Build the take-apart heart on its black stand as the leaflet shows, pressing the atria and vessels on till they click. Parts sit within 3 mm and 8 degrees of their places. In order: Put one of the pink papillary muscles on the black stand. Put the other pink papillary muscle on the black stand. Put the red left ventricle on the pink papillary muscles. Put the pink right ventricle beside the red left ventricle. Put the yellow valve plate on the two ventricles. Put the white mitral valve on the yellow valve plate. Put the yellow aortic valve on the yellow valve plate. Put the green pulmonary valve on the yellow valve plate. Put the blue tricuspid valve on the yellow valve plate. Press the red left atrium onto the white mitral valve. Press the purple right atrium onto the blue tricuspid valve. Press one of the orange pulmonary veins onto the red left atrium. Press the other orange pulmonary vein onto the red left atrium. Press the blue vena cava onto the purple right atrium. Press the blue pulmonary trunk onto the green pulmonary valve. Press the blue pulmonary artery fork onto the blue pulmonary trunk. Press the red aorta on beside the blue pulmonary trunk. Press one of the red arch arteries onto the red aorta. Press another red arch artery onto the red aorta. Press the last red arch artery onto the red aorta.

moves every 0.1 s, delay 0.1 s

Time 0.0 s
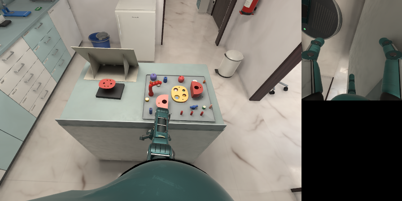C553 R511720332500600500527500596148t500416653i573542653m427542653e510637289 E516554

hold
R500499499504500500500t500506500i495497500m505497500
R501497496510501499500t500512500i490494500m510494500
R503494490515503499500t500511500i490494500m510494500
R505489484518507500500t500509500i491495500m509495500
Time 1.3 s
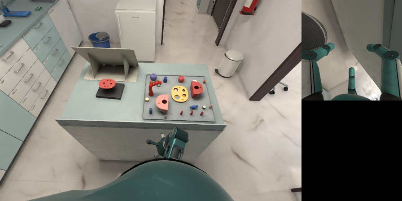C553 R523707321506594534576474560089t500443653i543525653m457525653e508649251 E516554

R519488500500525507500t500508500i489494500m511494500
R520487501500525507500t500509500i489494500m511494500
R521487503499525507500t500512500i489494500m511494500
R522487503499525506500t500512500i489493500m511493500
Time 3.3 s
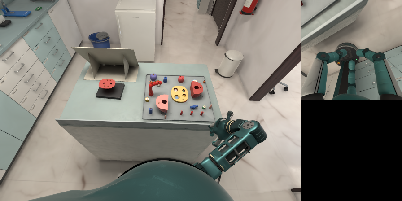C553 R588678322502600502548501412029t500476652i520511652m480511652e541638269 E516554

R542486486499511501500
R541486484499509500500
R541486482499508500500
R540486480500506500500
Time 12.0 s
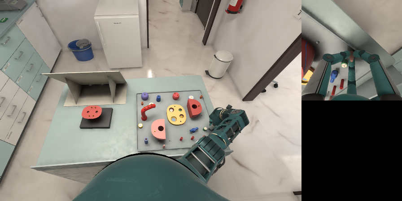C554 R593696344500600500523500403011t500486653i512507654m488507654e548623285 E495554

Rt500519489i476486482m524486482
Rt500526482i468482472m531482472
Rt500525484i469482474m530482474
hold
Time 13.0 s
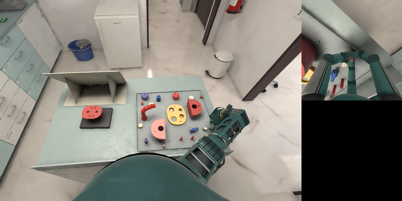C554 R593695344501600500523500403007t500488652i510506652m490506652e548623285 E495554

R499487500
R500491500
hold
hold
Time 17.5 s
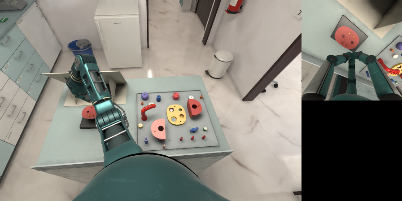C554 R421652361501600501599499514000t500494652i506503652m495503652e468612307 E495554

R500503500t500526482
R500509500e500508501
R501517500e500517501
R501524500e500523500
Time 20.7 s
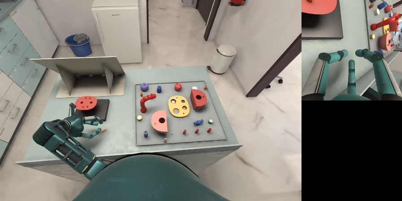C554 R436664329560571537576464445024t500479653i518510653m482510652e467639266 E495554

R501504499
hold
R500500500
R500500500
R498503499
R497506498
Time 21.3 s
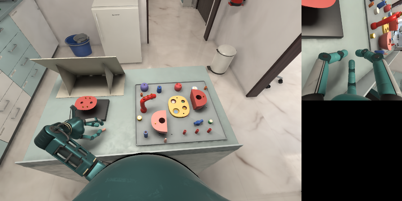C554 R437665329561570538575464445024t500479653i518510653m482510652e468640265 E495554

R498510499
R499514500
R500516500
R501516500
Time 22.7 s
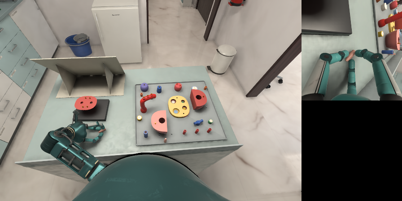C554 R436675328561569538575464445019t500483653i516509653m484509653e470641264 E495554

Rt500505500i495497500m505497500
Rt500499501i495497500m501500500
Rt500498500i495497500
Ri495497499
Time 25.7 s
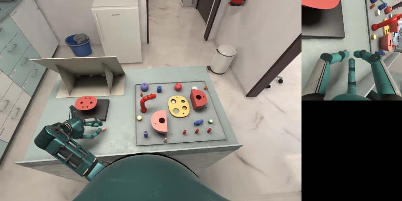C554 R436666329560570539576464446019t500481653i515509652m485509652e469640265 E495554

hold
hold
R500505500
R500511500
R500516500
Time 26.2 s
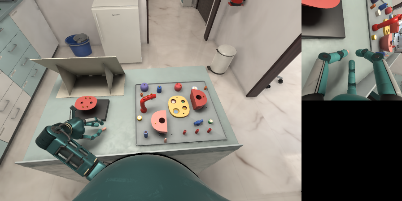C554 R436667329560570540577464447025t500479653i518510653m482511652e469640265 E495554

R500518499
R500516500
R500512500t500504500i497498500m502499501
R500507500t500506499i495497499m504498500
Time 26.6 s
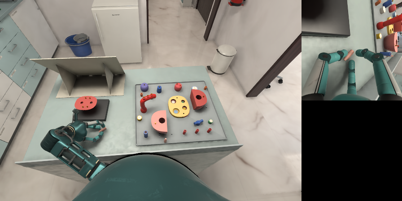C554 R436674329560569540577464447026t500479653i518510653m482511652e470641264 E495554

R500503500t500506500i495497500
Rt500504500i496498500m505497500
Rt500501500i498499499m502499499
R500501500t500504498i493496496m507496497
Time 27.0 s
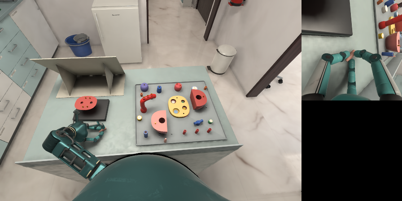C554 R436675329560569540577464447014t500486652i513508653m486508652e471641264 E495554

Rm506497497
hold
hold
R501497500
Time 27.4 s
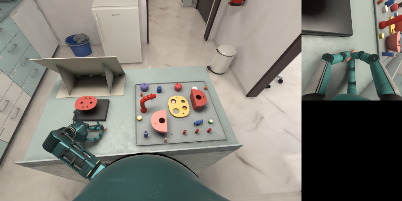C554 R436676329560570540577464447007t500487652i507504649m488507652e471641264 E495554

R501494500
R500490500
R499487500
R500485500
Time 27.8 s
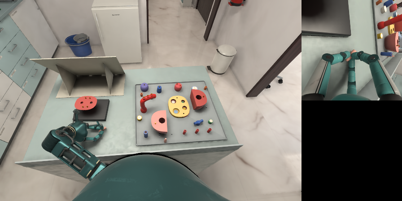C554 R436673329560570540577464447007t500487652i507504649m488507652e471641264 E495554

R500484501
R500485501
R500487500
R500493499
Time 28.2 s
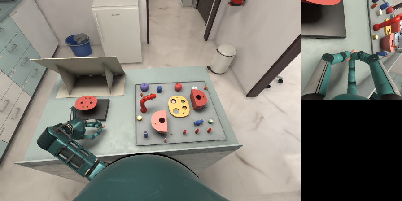C554 R436667329560570540577464447007t500487652i507504649m488507651e469640265 E495554

R500497500
hold
hold
R500492501500500501500
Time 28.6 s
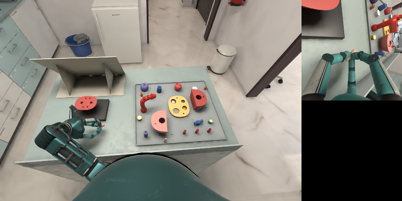C554 R436665329560570540577464447007t500487652i507504649m488507651e469640265 E495554

R499484503499500504500
R497477509496501511500t500504498m503497498
R496475514494502517500m503497498
R495477519492502523500m504496498
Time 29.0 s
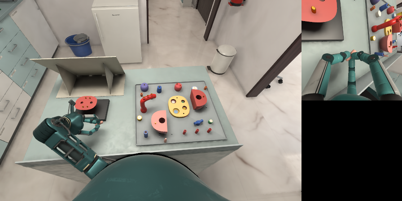C554 R435658332552577537580471448006t500487651i507504649m488507651e468639267 E495554

R494480522490503528500m503496498
R493483526488504531500m503496498
R493485528487505533500m503496498
R493488528486505534500m504496498
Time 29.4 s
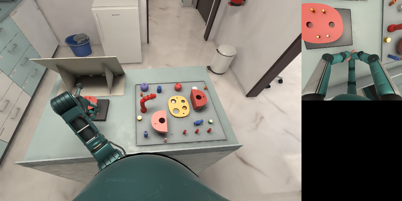C554 R431651341518596521584496446006t500487651i506504649m488507651e469636278 E495554

R494491528485505534500t500505498i498499499m505495497
R494494528484504534500t500506497i496498498m506494496
R494496527483504533500t500507497i495497498m508493496
R495497526484504531500t500507497i495497497m509495495
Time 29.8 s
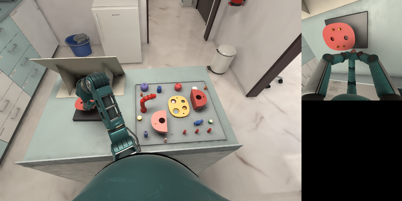C554 R427647352471596500575522438001t500490650i505503648m491505650e478633290 E495554

R495500524485504528500i494497497m508495496
R496504520488503523500t500496503i507504504m496502503
R496508515490502518500
R498512508494502510500t500496502
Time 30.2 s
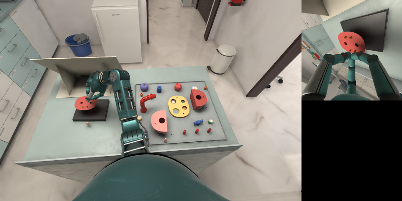C554 R424647360441579485563533430000t500490651i506503649m492505650e486630297 E495554

R499514503
R500510500
R500505499501500500500
R500501499
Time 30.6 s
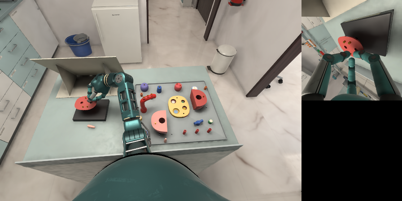C554 R424651362434573482559535427010t500486653i512507652m489507653e488630297 E495554

hold
hold
R500497500
R500489500e500490501
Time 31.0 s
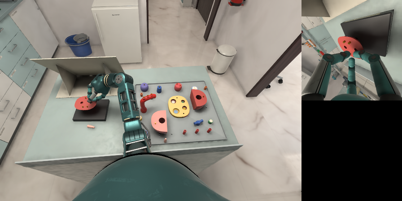C554 R424651362434573482559536427010t500486653i512507652m489507653e488631297 E495554

R500481500e500481501
R500475500e500476501
R500475499e500477501
R500478500e500478500
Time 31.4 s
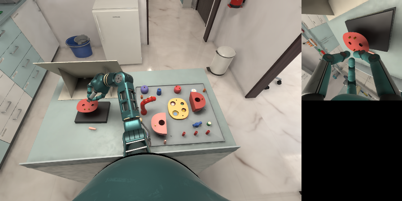C554 R424650362434573482559536427010t500486653i512507652m489507653e488632297 E495554

R500486500e500481499
R500494500
hold
hold
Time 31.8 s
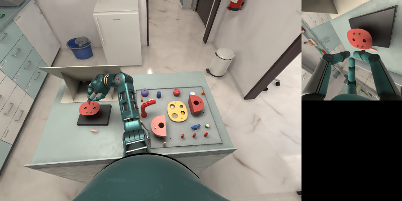C554 R424652362434573482559536427010t500486653i512507652m489507653e488630297 E495554

hold
hold
R499500494504499501500t500497500i503502500m497502500
R498502487508498501500t500494500i505503500m494503500
R497507479513497501500i505503500
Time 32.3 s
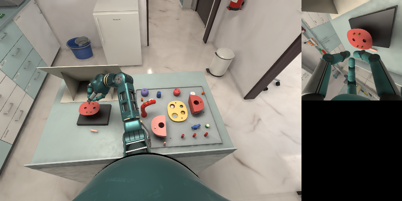C554 R424651362434573483559536427010t500486653i512507652m489507653e488631296 E495554

R497512474518496502500
R498520466523495502500
R498526461527494501500
R499533461527494501500
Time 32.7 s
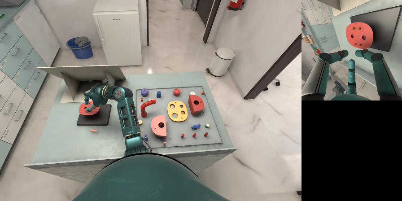C554 R423656351433574498562555443022t500481653i517510652m483510653e490641281 E495554

R499537464525494500500
R500537472520496500500
R500533482514497500500
R501527491508498499500
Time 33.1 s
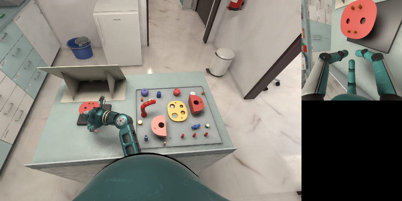C554 R422671337432571519565570471023t500480653i517510652m483510653e496648259 E495554

R500520496
R500511499501500500500
hold
hold
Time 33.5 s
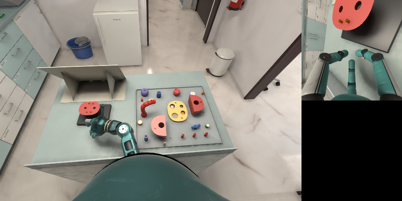C554 R422679334432570524566572477023t500480653i517510652m483510653e497648255 E495554

hold
R500506500
R500512500
R501517500
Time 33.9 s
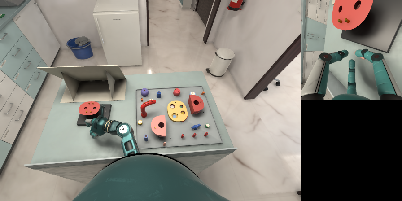C554 R422680334432569524565572477023t500480653i517510652m483510653e497648255 E495554

R501517500
R500515500
R500512500500500499500
R500507500
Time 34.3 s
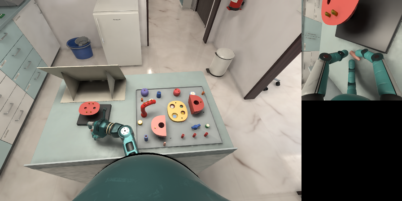C554 R423686334432569524565572477023t500480653i517510652m483510653e497648256 E495554

hold
hold
Rt500504500i498499500m502499500
Rt500502499i498499499m502499499
Rt500505498i495497498m505497498
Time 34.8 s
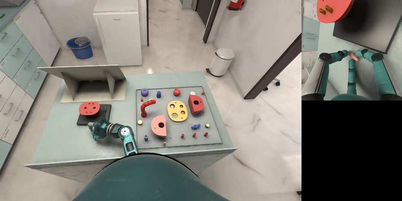C554 R423689334432570524566572477022t500481653i517510652m483510652e497648256 E495554

Rt500504498i495497498m505497498
hold
Rt500500501i502501501m498501501
R500500500t500499500i499500500m501500500
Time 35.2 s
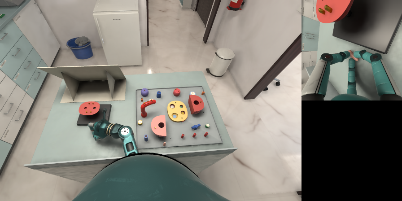C554 R423689334433570524566571477011t500486651i512507651m488507651e497648256 E495554

Rt500500499i498499499m502499499
Rt500502499i497498499m503498499
hold
hold
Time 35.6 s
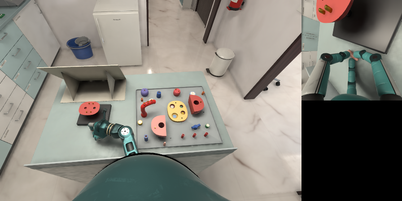C554 R423689334433570524566571477011t500486650i512507651m488507651e497648256 E495554

hold
Rm502499499
hold
R500501500
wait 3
R500497500
R500493500
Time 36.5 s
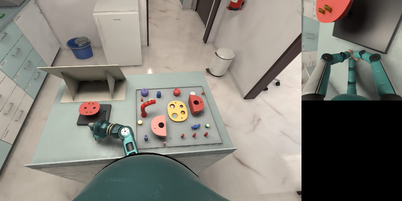C554 R423689334433570524566571477009t500488650i511507651m489506651e497648256 E495554

R500489500
R500487500
R500487500
R500488500t500498501i502501501m498501501
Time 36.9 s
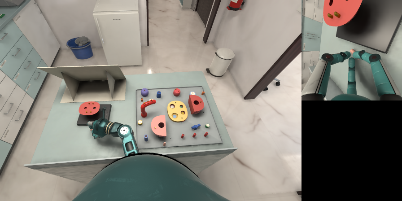C554 R423684334433570524566571477007t500488650i510506650m490506650e497648256 E495554

R500492500t500500501i499499500m501500500
hold
Rt500501500
Rt500498501i503502502m497502502
Rt500495501i506503502m494504502
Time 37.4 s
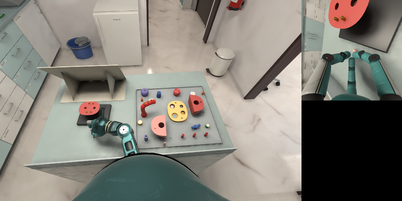C554 R423682334433570524566571477006t500487651i510506650m491505650e497648255 E495554

R500498500503497499500t500493501i508504502m492505502
R500495500506494498500
R499494500509492497500t500497500
R499495500511489496500
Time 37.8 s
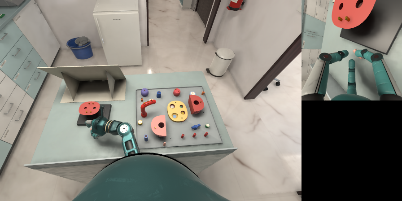C554 R423680334433570524568571485022t500481652i517510653m483510652e497648256 E495554

R499496501515486494500
R500496501517483493500
R499497501520480492500
R499498501522478491500
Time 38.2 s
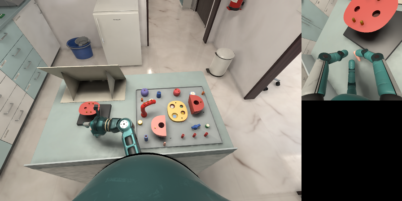C554 R422679335433570525574565516024t500480652i518510653m482510652e496648260 E495554

R498498501523477491500
R499497500523477491500
R499498500522477490500
R499498501522477490500
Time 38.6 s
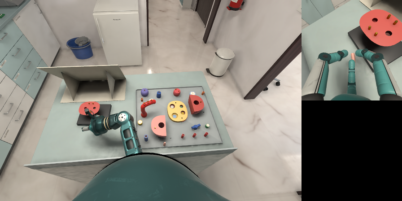C554 R422678335434570527569542558024t500480652i518510653m482510652e494646266 E495554

R498499501522477489500
R498500500522478489500
R499500500522478490500
R499500500522478490500
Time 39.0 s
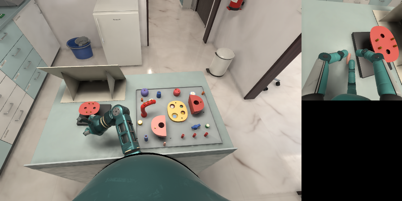C554 R421678335435571529549509587024t500480652i518510653m482510652e491644272 E495554

R499500501520479490500
R499501501518482491500
R499501500515485492500
R499502500512487493500
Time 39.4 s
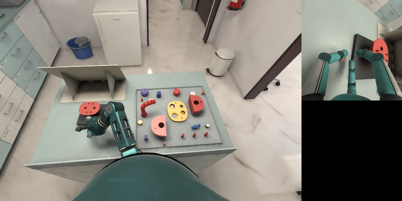C554 R421678335436570531521478595024t500480652i518510653m482510652e488643274 E495554

R499502500509490495500
R500503500506493497500
R500502500504497498500
hold
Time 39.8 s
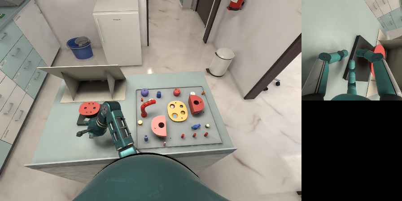C554 R421679335436571531507465594024t500480652i518510653m482510652e487642275 E495554

hold
hold
R500506500
R500513500
R500518500
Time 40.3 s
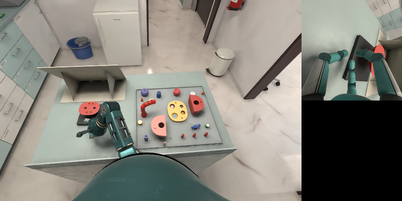C554 R421680335437571532507465593024t500480652i518510653m482510652e487643275 E495554

R500519500
R501517500
R501513500
hold
